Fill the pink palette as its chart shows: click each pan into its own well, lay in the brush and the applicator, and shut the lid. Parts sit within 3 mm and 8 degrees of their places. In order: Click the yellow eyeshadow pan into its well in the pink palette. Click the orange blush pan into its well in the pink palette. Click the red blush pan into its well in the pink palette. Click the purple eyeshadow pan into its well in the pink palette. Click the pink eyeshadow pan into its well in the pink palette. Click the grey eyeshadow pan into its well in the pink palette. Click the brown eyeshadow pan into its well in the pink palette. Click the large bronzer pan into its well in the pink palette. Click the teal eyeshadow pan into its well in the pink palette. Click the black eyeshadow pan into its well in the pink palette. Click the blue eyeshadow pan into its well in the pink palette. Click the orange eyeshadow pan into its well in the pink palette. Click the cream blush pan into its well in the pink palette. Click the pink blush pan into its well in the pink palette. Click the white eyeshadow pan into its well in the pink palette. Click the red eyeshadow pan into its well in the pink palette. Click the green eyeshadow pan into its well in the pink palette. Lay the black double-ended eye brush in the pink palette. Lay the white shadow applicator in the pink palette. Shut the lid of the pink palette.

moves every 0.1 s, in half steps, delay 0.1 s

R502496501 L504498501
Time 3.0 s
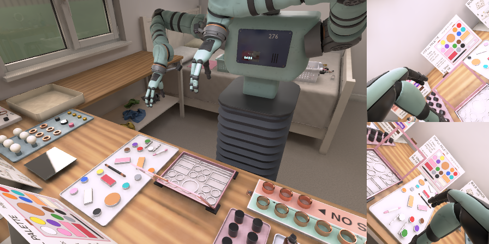C532 R466606460500600500450500413080t513490603i518589604m503589605e469536550 L509560394500600500550500587080t513510603i518411604m503410605e588502382

hold
Ri501500500
R504498501m501500500 L502496501
Ri502500500m502500500
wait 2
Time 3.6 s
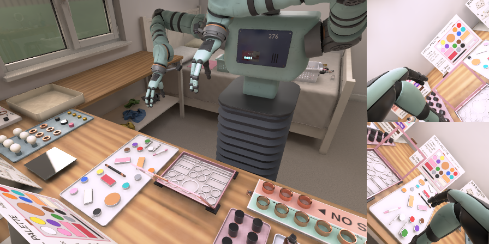C532 R466606460500600500450500413080t513490603i520589604m505589605e469536550 L509560394500600500550500587080t513510603i518411604m503410605e588502382

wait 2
L507498500
L519498493
L531496485
L547496476
L563496469
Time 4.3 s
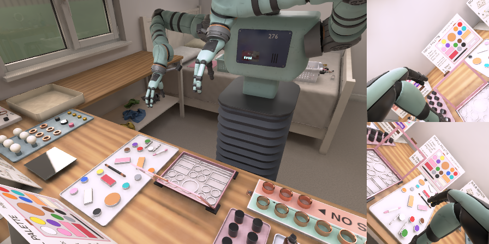C532 R466606460500600500450500413080t513490603i520589604m505589605e469536550 L514560392500600500550500587080t513510603i518411604m503410605e594502379

L577496462
L586498456
L589498455
L589498455
L590498453
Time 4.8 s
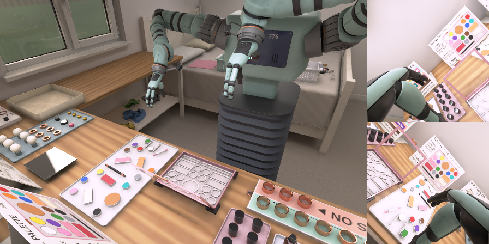C532 R466606460500600500450500413080t513490603i520589604m505589605e469536550 L535560380499600500550500586080t513510603i518411604m503410605e618501371

L590498453
L590496453
L587496454
L576498461500500500500
R502496501 L560498470
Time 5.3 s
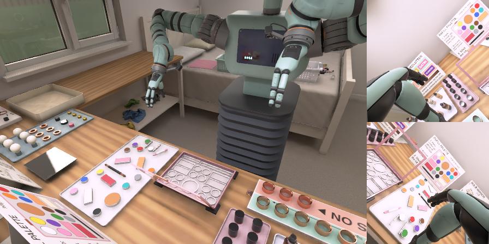C532 R466606460500600500450500413080t513490603i520589604m505589605e469536550 L558560367499600500550500587080t513510603i518411604m503410605e645505372

L543498478
L529496485
L516496494
hold
hold
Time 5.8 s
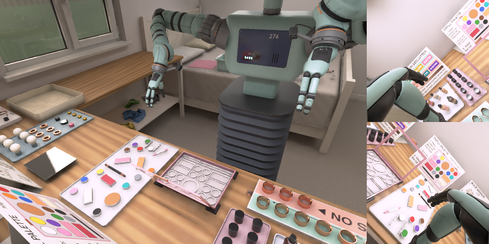C532 R466606460500600500450500413080t513490603i520589604m505589605e469536550 L567560362499600500550500586080t513510603i518411604m503410605e653507374

hold
hold
L503496502
L505494503
hold
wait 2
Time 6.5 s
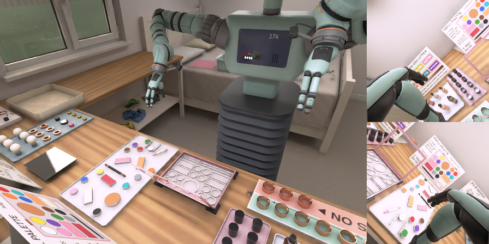C532 R466606460500600500450500413080t513490603i520589604m505589605e469536550 L567560363500600500550500587080t513510603i518411604m503410605e653507374

R500496500
R494492494496498502500
R483484482487498506500e501500503
R472476470479496510500e500504500
R461464460471490515500e502504501
R451452454466486519500e502504504
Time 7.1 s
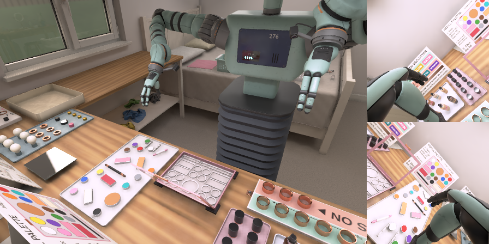C532 R459601453493599486454484412080t513490603i520589604m505589605e469536550 L567560363500600500550500587080t513510603i518411604m503410605e653507374

R445442452461480523500e502504504
R444434454458474528500e502506504
R448426459460468532500e502510504
R455426471464460536500e502514504
R464432486472454539500
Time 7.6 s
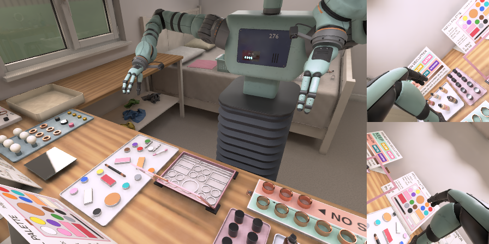C532 R444583440478583449489446417080t513490603i520589604m505589605e469537550 L567560363500600500550500587080t513510603i518411604m503410605e653507374

R473444504481450540500
R480462520491448539500e502516504
R481484540505446537500e501518503
R479506558520450532500e501514503
R475520575529454526500e498508499
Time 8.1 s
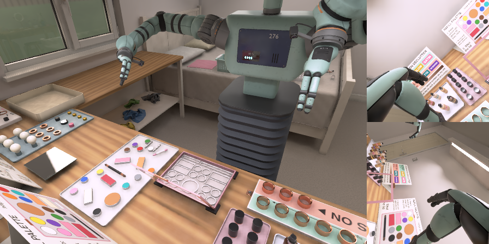C532 R437576447480575437547451427080t513490603i520589604m505589605e470540551 L567559363500600500550500587080t513510603i518411604m503410605e653506374

R470528590537462520500e500504500
R467532602545470512500e500502500
R469530611548478503500e500504500
R470524612548486496500e500504500
R476516606546494492500e498502499
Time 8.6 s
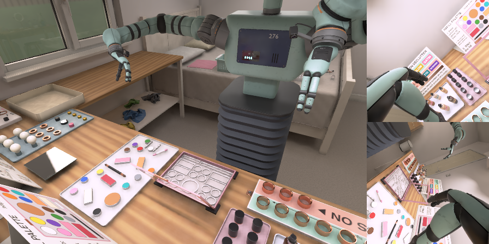C532 R428585477488593466569483430080t513490603i520589604m505589605e471542552 L567560363500600500550500587080t513510603i518411604m503410605e653506374

R482510598543500490500e499498497 Le499506497
R488504585538502489500e496498495
R493498569531504489500e496500495
R497494553524506489500e498502499
R500494536517506492500e497500498
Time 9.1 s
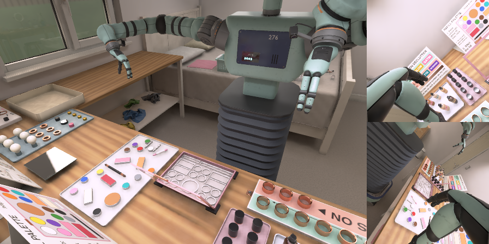C532 R425587499498600495567498425080t513490603i520589604m505589605e471543552 L567560362500600500550500587080t513510603i518411604m503410605e653507374

R501494520510504495500e499492497
Re499500497
hold
R503496499
hold
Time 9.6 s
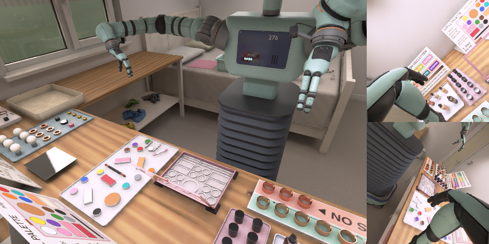C532 R425587502500600500565500424080t513490603i520589604m505589605e470542552 L567560362500600500550500587080t513510603i518411604m503410605e653508374

hold
hold
R504494501
R506492502
hold
hold
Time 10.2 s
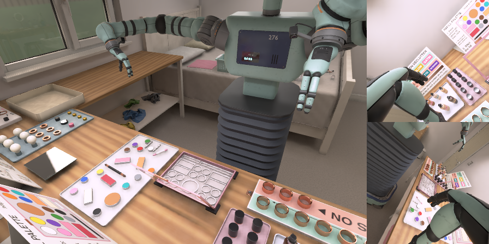C532 R425587502500600500565500424080t513490603i520589604m505589605e471542552 L567560363500600500550500587080t513510603i518411604m503410605e653508374

hold
B500499501
B499497507
B497492515
B495487524
B493482533
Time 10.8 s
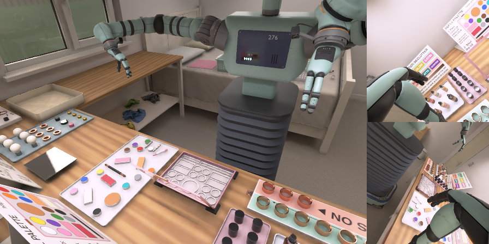C532 R423586497500600500569500427080t513490603i520589604m505589605e465542550 L570560364499600500546500589080t513510603i518411604m503410605e655508380

B491478541
B490474549
B489470556
B488466563
B487463569
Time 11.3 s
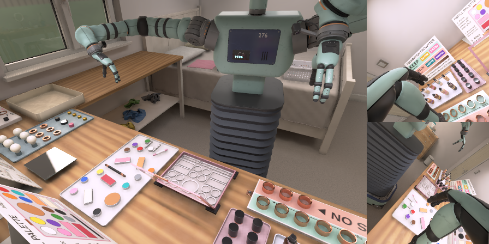C532 R410586478500600500582500442080t513490603i520589604m505589605e442542538 L581560377499600500528500596080t513510603i518411604m503410605e662508408

B487461572
B486459575
B486458578
B486457580
B486457581
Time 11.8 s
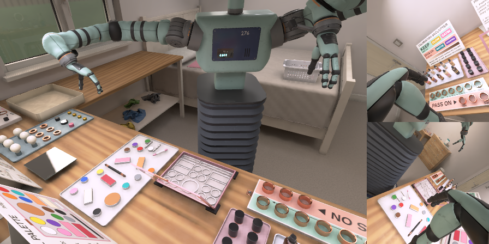C532 R399587446500600500595500468080t513490603i520589604m505589605e413542511 L592559398500600500499500600080t513510603i518411604m503410605e660508451

B485457580
B486458578
B486459575
B487462571
B488465567
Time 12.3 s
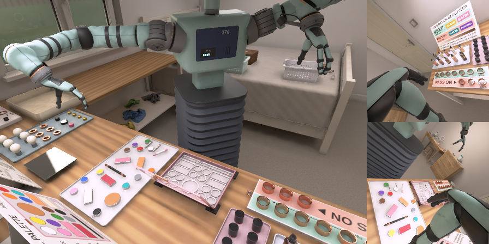C532 R398587411500600500600500497080t513490603i520589604m505589605e392542478 L596559421500600500470500595080t513510603i518411604m503410605e647508492

B488467562
B489470555
B491474547
B492479539
B494484532
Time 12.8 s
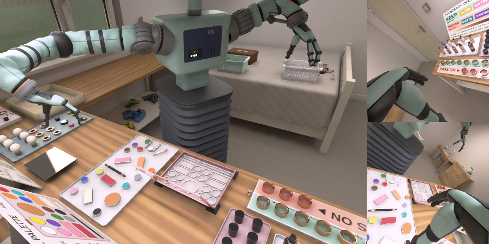C532 R403587387500600500599500517080t513490603i520589604m505589605e384542452 L595559437500600500452500588080t513510603i518411604m503410605e631508517

B496488523
B497492514
hold
hold
hold
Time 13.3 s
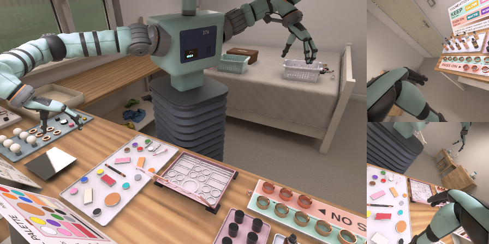C532 R406587382500600500598500522080t513490603i520589604m505589605e383542446 L595560441500600500447500585080t513510603i518411604m503410605e627508522

hold
hold
R498500503i500499500
R499512509t500506501i500491501m500494500
R501528517500502500500t500511501i500486501m500488500
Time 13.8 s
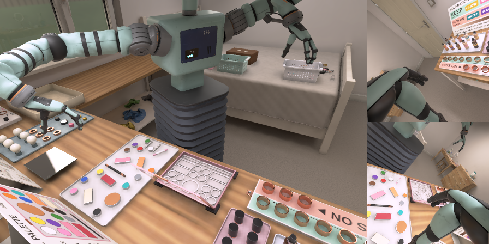C532 R406588382500600500598500522080t513490604i520586605m505589605e383543446 L595560440500600500448500585080t513510603i518411604m503410605e627508522

R503544525500504500500t500512501i500486501m500488500
R502558530t500513500i500488500m500488500
R500574536500504500500t500512500i500489500m500488500
R500586540500506500500t500512500i500496500m500488500
R502590542498506499500t500506500i500495500m500495500
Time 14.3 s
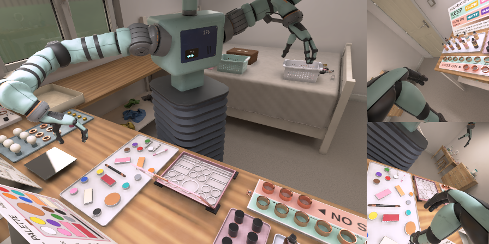C532 R406607390500600501598500518047t513509605i520567606m505569605e381553454 L595560440500600500448500585080t513510603i518411604m503410605e627508522

R500590543498506499500t500504500m500496500
R500590543499506502500t500505499i500495499m500497499
R500588543499506502500t500501500i500499500m500498500
R502588542500504500500t500505500i500497500m500497500e510554533
R502588542500504500500t500499500i500501500m500500501
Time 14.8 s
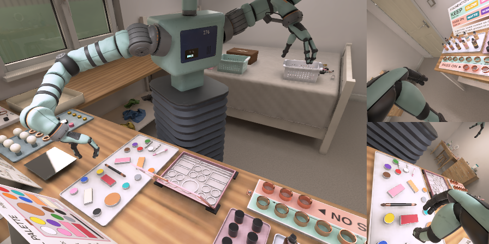C532 R406633402500600500599500513037t513514604i520564605m505565605e382567464 L595560440500600500447500585080t513510603i518411604m503410605e627508522

R500576536500504500500t500499500
R500558529499504502500m500501500
R500542522499504502500
R502526516
R502512508
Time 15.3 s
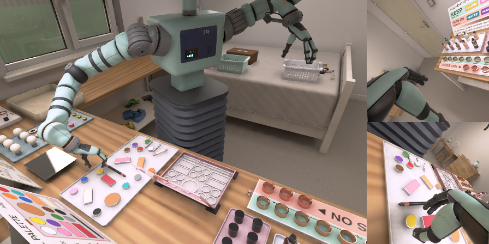C532 R406649408500600500600500509039t513514604i520565605m505565605e385575468 L595560441500600500447500585080t513510603i518411604m503410605e627508522

hold
hold
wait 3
R500496500
hold
hold
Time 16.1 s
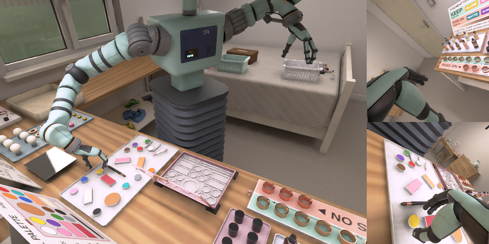C532 R406650408500600500600500509039t513514604i520565605m505565605e385575468 L595560440500600500447500585080t513510603i518411604m503410605e627508522

R502496501
hold
R502500501
R504518505
R505534508
R504532505
R503522502
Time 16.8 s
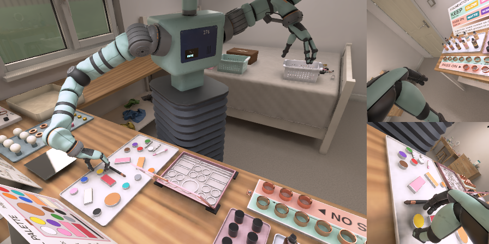C532 R407656409500600500600500509039t513514604i520565605m505565605e386579467 L595560441500600500448500585080t513510603i518411604m503410605e627508522

R501512503
hold
hold
Rt500503500i500498500m500497500
Rt500508500i500492500m500491500
Rt500512500i500489500m500488500
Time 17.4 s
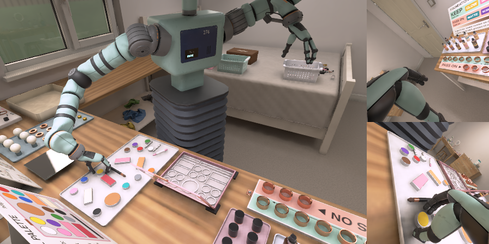C532 R407658409500600500600500509034t513516604i520563605m505562605e387580467 L595560441500600500447500585080t513510603i518411604m503410605e627508522

Rt500502500i500499500m500499500
Rt500506499i500498500m500498499
Rt501510498i499497499m500497498
Rt501513497i499494499m500493498
Ri499494498
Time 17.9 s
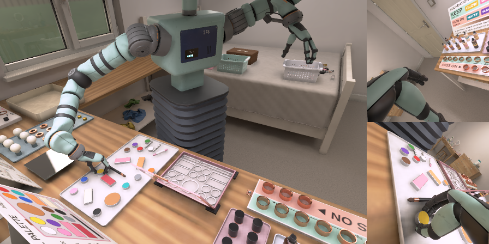C532 R407658409500600500600500509022t513523604i520558605m505557605e387580467 L595560440500600500447500585080t513510603i518411604m503410605e627508522

Ri500493498
Rm500494498
hold
R502494501i499494499
R507486500
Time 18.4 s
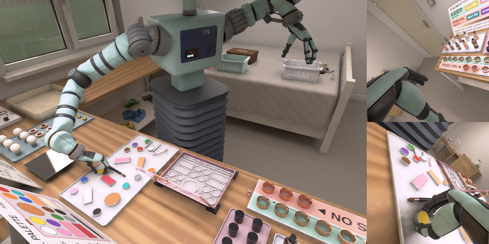C532 R407658409500600500600500509021t513523604i521557605m506556605e387579467 L595560440500600500447500585080t513510603i518411604m503410605e627508522

R514476500500502500500
R525464497
R541454496500502500500
R563450491498504499500
R583454487498506499500e504510501
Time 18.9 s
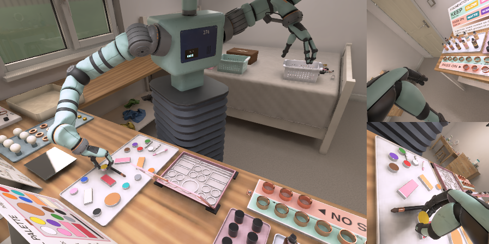C532 R417648407500600500600500507021t513523604i520557605m506556605e385576469 L595560441500600500447500585080t513510603i518411604m503410605e627508522

R595468486501508498500e511524490
R601480484501508498500e516530479
R602488483501506498500e520534473
R602492483498506499500
R602496483498508499500
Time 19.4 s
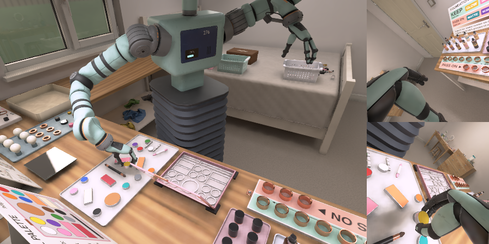C532 R444644402499600500600501500021t513523604i520557605m506556605e390585462 L596560440500600500447500585080t513510603i518411604m503410605e627508522

R603496481499508497500
R602498478501508498500
R602500476500508500500
R598506471498506499500
R596510467498506499500
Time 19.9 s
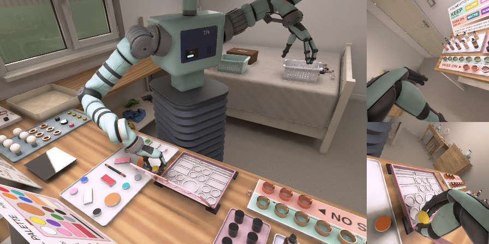C532 R472645395500600500600500493021t513523604i520557605m506556605e402596448 L596560440500600500447500585080t513510603i518411604m503410605e627508522

R594512461498508499500
R592512457498508499500
R590516456498508499500
R587516454500508500500
R576512461500506500500
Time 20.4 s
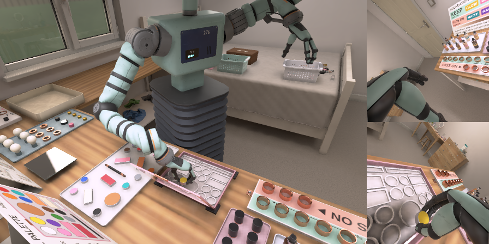C532 R497649382500600500599500486021t513523604i520557605m506556605e422604433 L596560440500600500447500585080t513510603i518411604m503410605e627508522

R560510470498504499500
R543508478498504499500
R528504487
R512500493
hold
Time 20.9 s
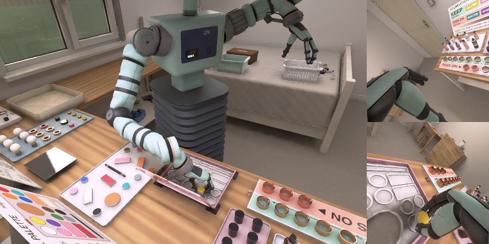C532 R508651376500600500599500483021t513523604i520557605m506556605e432606428 L596560441500600500447500585080t513510603i518411604m503410605e627508522

R499498502
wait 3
R499498502
hold
hold
R497510501
R497522501
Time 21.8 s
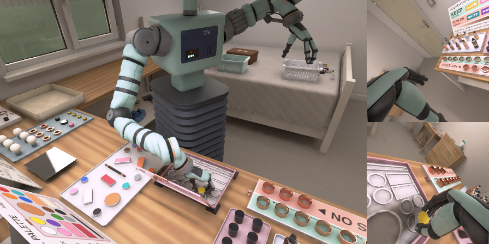C532 R508652376500600500599500483021t513523604i520557605m506556605e433606428 L596560441500600500447500585080t513510603i518411604m503410605e627508522

R499520502
R499514502t501509498i499496499m500496499
Rt500503500i500499500m500499500
Rt500499500i500501500m500501500
Rt500499500i500501500m500501500
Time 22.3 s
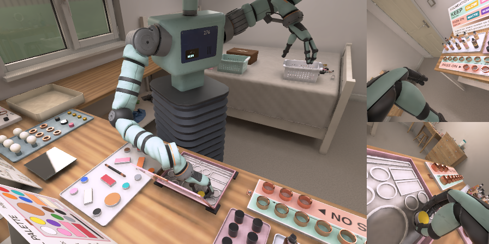C532 R507657376500600500599500483023t513522605i520558605m506557605e434607429 L596560440500600500448500585080t513510603i518411604m503410605e627508522

Rt500498500i500502500m500502500
Ri500502500m500502500
hold
Rt500499500
R499496502t500499500m500501500
